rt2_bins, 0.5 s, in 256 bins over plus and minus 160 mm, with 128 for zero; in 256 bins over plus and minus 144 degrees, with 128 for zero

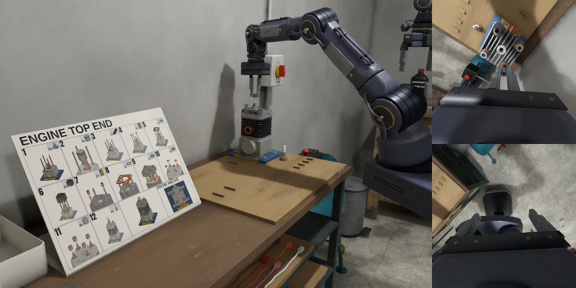R 341 -125 1209, 0 0 -100, 0 -100 0, 110. L 588 398 1104, -1 0 -100, 41 91 0, 13. Base. Camera -724 959 1298, 92 -28 -27, -29 -96 0

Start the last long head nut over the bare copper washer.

0 128 128 128 128 128 128 0 130 128 121 128 128 128 255 128 128 128
